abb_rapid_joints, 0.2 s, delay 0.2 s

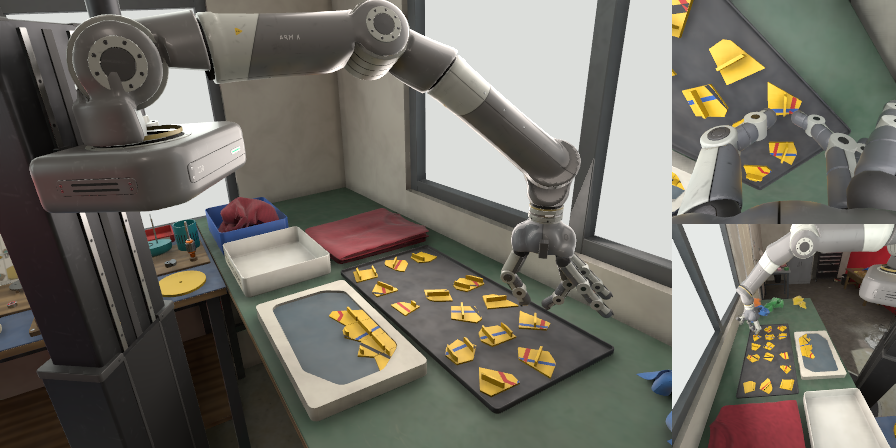R joints -33 84 -25 55 20 56 3, 707 240 68, 0 0 -100, 97 -23 0, 20, tips 0 -23 176, 30 125 157, 0 20 178, -30 119 162. Torso joints 992. Base. Camera 470 -571 560, -20 91 -36, 98 18 -8
MoveAbsJ [-32.5,83.8,-25.4,54.7,19.7,56.2,3.0], vmax, fine, tool0;
g_MoveTo 19.7;
Set_thumb [0.0,-22.7,175.9];
Set_index [30.3,124.8,156.9];
Set_middle [0.0,20.4,178.5];
Set_ring [-30.3,118.7,162.2];
Set_torso [991.9];
Set_base [0.0,0.0,0.0];

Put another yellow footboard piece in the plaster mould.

MoveAbsJ [-32.2,85.0,-25.1,53.6,20.0,55.5,3.2], vmax, fine, tool0;
g_MoveTo 13.8;
Set_thumb [0.0,-17.7,175.9];
Set_index [30.3,124.7,157.0];
Set_middle [0.0,14.4,178.5];
Set_ring [-30.3,124.3,156.6];
Set_base [0.1,0.0,0.0];
